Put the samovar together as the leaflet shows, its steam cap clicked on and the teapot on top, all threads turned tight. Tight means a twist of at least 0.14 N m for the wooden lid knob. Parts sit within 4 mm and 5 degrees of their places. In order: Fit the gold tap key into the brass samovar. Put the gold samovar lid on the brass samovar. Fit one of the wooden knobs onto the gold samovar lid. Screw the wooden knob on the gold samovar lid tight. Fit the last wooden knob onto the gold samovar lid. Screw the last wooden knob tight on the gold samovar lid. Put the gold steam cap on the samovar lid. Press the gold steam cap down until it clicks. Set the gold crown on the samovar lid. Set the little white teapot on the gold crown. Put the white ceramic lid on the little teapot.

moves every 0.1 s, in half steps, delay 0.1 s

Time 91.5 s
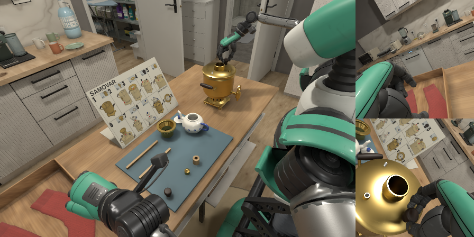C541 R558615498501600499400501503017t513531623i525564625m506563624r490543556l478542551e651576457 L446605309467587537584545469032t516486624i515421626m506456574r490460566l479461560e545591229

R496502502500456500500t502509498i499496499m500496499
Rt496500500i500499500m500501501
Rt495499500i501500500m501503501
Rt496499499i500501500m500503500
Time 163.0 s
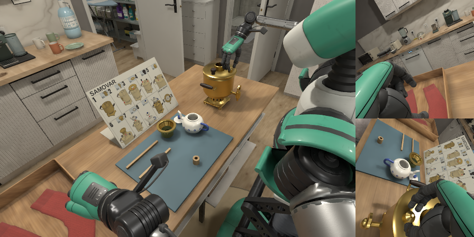C541 R560615476502600497414501450026t515527624i524567625m506568625r490540566l479539559e652578456 L445605309467587537584545469032t516486624i515421626m506456574r490460566l479461560e545590229

hold
R500508500
R500512502
R500516502
R500514502
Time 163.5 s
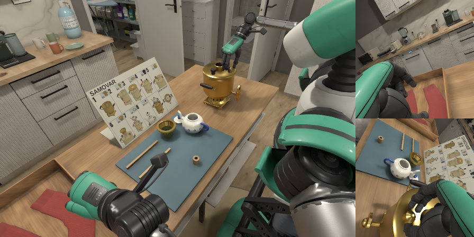C541 R560616476502600497414501450026t515527625i524567625m506568625r490540566l479539559e652578456 L445605309467587537584545469032t516486624i515421626m506456574r490460566l479461560e545590229

hold
hold
hold
Rt500506499i500496500m500496500
hold
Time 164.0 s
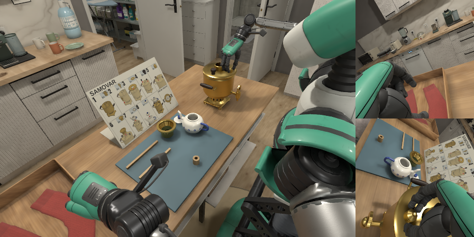C541 R560617476502600498414501450026t515527625i524567625m506568625r490540566l479539559e652578456 L445605309467587537584545469032t516486624i515421626m506456574r490460566l479461560e545590229

Rt500505500i500496500m500496500
Rt500503500m500496500
Rt500498500i499500500m500496500
Rt500501500i500499500m500501500
Rt501505498i499497499m500499499r500500499
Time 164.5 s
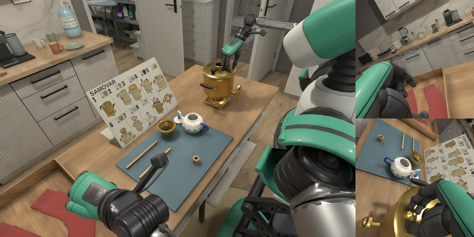C541 R560617476502600498414501450018t515531624i524564626m506563625r490540566l479539559e652578456 L445605309467587537584545469032t516486624i515421626m506456574r490460566l479461560e545590229

Rt501509498i500495499m500497499r500500497l500500497
R500502500l501500497
R500500498m500497499r500500497
R500498498r500500497l501501498
Rt501508498i499495498m500496498l500500498
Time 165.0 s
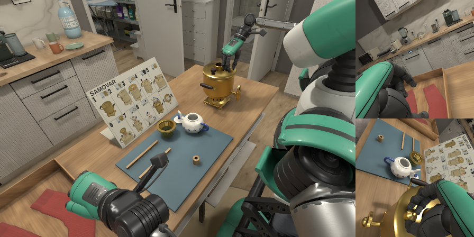C541 R560617476502600497414501450015t515533624i524563625m506563625r491540563l479539557e652578456 L445605309467587537584545469032t516486624i515421626m506456574r490460566l479461560e545590229

R500500500i499495499r500500497l500500498
Rt501509498r500500497l500500498
Ri499495499l500501498
Rr499501498l500501498
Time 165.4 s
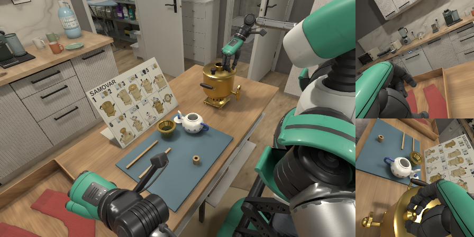C541 R560617476502600497414501450015t515533624i524563626m506562625r491540559l479540554e652578456 L445605309467587537584545469032t516486624i515421626m506456574r490460566l479461560e545590229

Rt501509497r499501498l500501498
Ri499494498
Rt501510497r500501499l500501499
Rm500495498l500501499
R500502500r500502499
R500504500t501508498i499496499m500496499r500501499
Rt500503500i500499500m500499500r500499500
Rt500499500i500501500m500501500l500500501
Rt500499500i500501500m500502500
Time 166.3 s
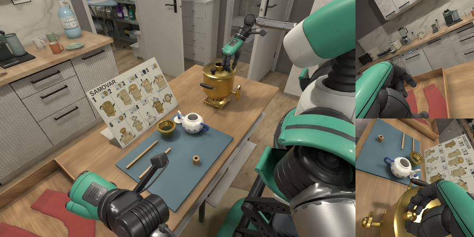C541 R560617476502600498414501450018t515531624i524564626m506564625r490541557l478542552e652578456 L445605309467587537584545469032t516486624i515421626m506456574r490460566l479461560e545590229

Rt500498500i500502500m500502500
Rt500498500i500503500m500503500
Rt500495500i500504500m500504500r500500502l500499501
Rm500503500r500500504l501498503
Rr500499504l500500503
Rr500500506l501499505
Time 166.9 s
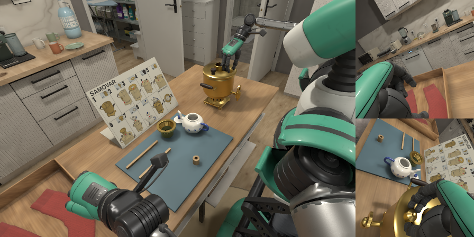C541 R560617476502600498414501450026t515526625i524568626m506568625r490540559l478540554e652578456 L445605309467587537584545469032t516486624i515421626m506456574r490460566l479461560e545590229

Ri499500500r500500504
Rr500501503
Rr500500502l500499502
Rr500500502
hold
